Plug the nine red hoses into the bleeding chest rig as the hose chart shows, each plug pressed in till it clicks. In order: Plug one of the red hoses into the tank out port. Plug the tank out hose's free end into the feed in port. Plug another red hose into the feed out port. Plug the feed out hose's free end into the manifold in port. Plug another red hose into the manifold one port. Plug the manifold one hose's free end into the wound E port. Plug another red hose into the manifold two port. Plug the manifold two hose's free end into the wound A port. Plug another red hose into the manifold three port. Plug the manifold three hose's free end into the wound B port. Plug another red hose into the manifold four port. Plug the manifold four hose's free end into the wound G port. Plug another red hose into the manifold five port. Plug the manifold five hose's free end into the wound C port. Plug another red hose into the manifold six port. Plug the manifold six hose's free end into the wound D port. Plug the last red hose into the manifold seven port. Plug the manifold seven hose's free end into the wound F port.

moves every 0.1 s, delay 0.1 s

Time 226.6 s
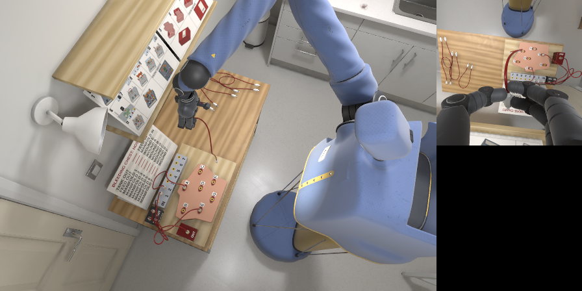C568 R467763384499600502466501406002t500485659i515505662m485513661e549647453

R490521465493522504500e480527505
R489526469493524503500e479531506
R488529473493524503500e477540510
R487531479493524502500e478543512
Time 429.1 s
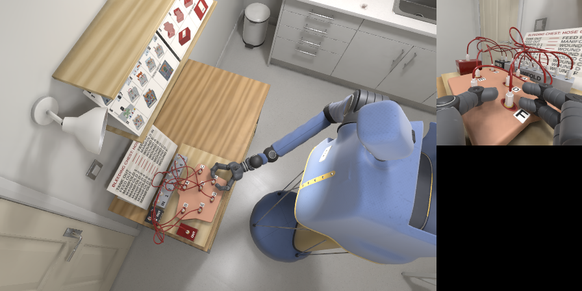C568 R489888354409512460460499591038t500469660i515531660m485528660e659853443

R543494517e535477522
R551490520500500501500e540470527
R552484521e541465529
R546477519
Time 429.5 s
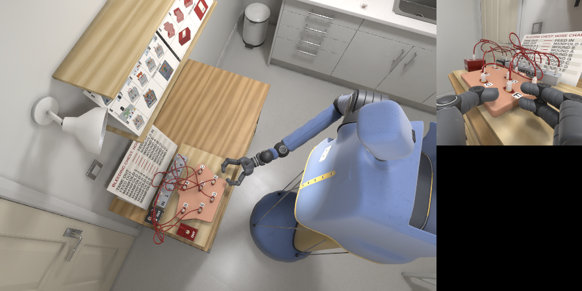C568 R504886360409513460460499591036t500470659i515529660m485528660e673843452

R522464508500500500500
R495453496500500499500
R474451488
R465453484501499500500e471511502
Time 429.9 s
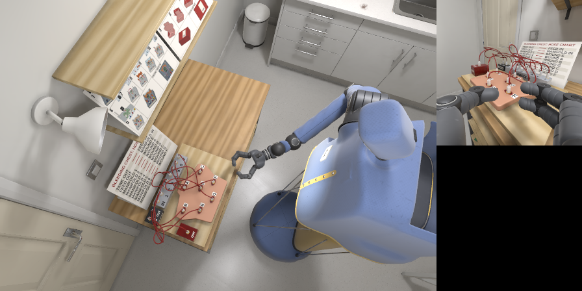C568 R518874366409513460460499591036t500470659i515529660m485528660e682833460

R464453484502499502500e466513501
R467451486
R469451486500500502500
R471452485499500501500
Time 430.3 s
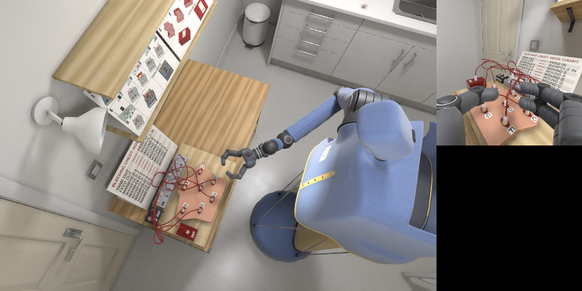C568 R501850360409513460459497591036t500470659i515529660m485528660e668840459

R474460485498501500500
R479469488
R486481493
R493490496
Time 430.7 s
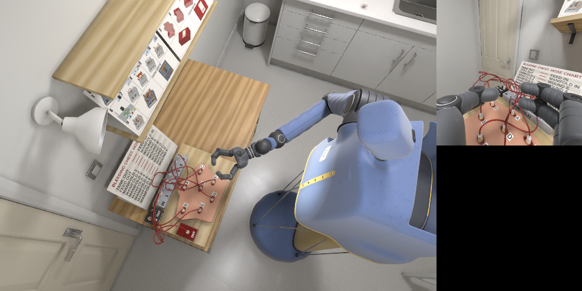C568 R491834355409512461460499592036t500470659i515529660m485528660e653847454

R498495498
hold
R501499498
hold
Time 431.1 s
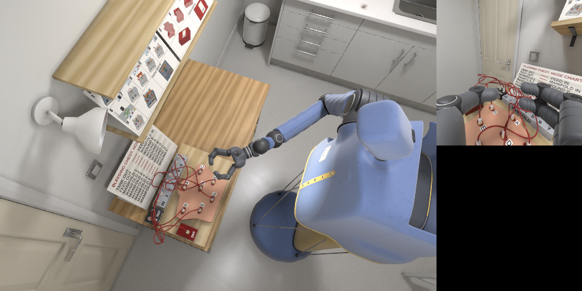C568 R488830353409512460460499592036t500470659i515529660m485528660e651848454

hold
hold
hold
R501500499
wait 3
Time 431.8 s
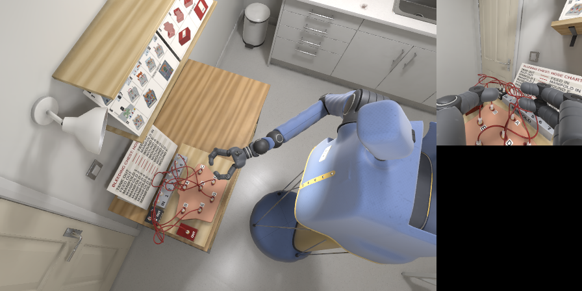C568 R488831353409512460460499592036t500470659i515529660m485528660e651848454

hold
hold
hold
hold
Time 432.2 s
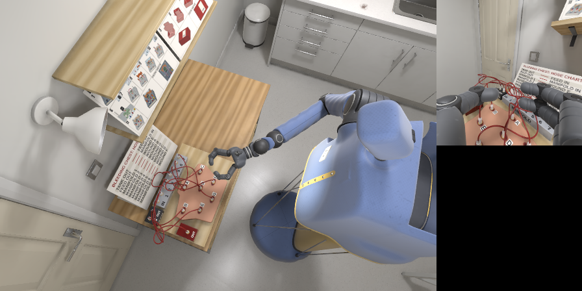C568 R488831353409512460460499592036t500470659i515529660m485528660e651848454

hold
hold
hold
hold
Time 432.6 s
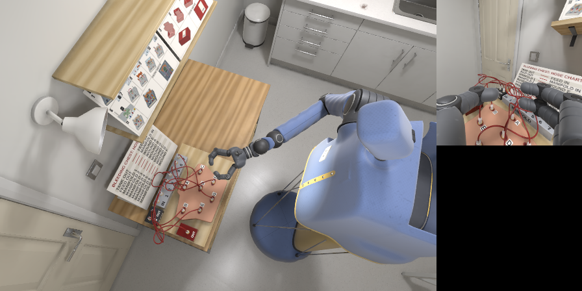C568 R488831353409512460460499592036t500470659i515529660m485528660e651848454

done
